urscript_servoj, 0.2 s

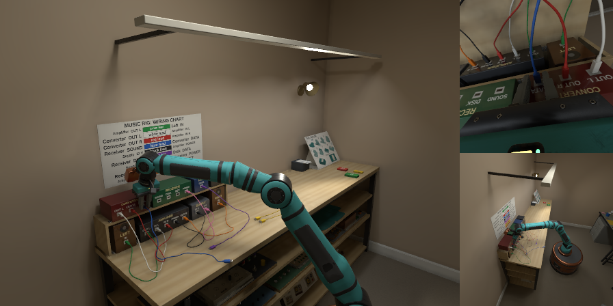R joints -23 29 56 -9 80 33, 927 334 192, 29 -4 -96, 16 99 0, 25. Camera -101 1123 733, 55 -80 -24, -82 -57 -1
servoj([-0.4050, 0.5033, 0.9794, -0.1562, 1.4031, 0.5759])
rq_move(197)

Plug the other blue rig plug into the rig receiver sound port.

servoj([-0.4080, 0.4979, 0.9783, -0.1568, 1.4102, 0.5777])
